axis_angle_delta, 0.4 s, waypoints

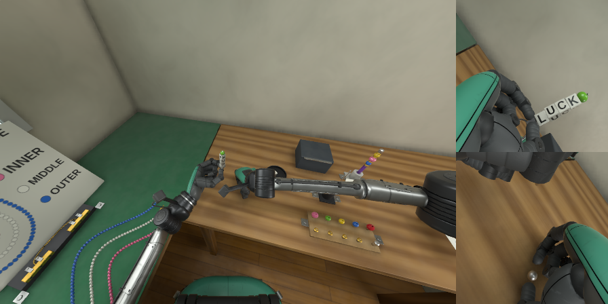R 453 -49 757, 0 1 -100, 96 26 0, 14, tips 17 26 106, 18 67 107, 6 44 74, -10 40 66, -21 39 59. L 451 12 892, 26 -95 19, -97 -26 0, 0, tips 18 -37 106, 19 -56 108, 7 -44 67, -10 -42 60, -22 -41 54. Base. Head 0 38. Camera 147 0 1281, 69 0 -72, 0 -100 0

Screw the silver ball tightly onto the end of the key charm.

right position: 0.0 0.0 0.0; gripper: 0.5; thumb: 0.0 0.5 0.0; index: 0.0 -0.8 0.0; middle: 0.0 0.0 0.0; ring: 0.0 0.0 0.0; little: 0.0 0.0 0.0
left position: 0.0 0.0 0.0; thumb: 0.0 -0.3 -0.1; index: 0.0 0.3 -0.1; middle: 0.0 0.0 0.0; ring: 0.0 0.0 0.0; little: 0.0 0.0 0.0
